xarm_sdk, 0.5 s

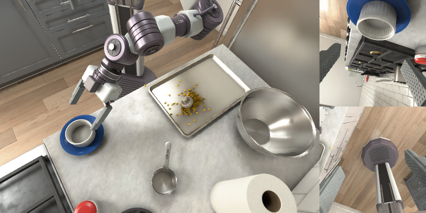R 475 -10 1265, 0 0 -100, 0 -100 0, 104. L 683 86 1054, 60 -44 -67, 60 80 1, 104. Camera 875 312 1557, -46 0 -89, -16 98 8
right.set_servo_cartesian([475.4, -10.2, 1264.9, 179.9, 0.1, 0.0])
right.set_gripper_position(850)
left.set_servo_cartesian([682.9, 86.4, 1053.9, 179.6, 47.7, 143.0])
left.set_gripper_position(850)

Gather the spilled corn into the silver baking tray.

right.set_servo_cartesian([475.9, -10.4, 1264.6, 179.8, 0.1, 0.0])
left.set_servo_cartesian([634.7, 129.8, 1080.1, 168.3, 33.6, 122.8])
left.set_gripper_position(508)
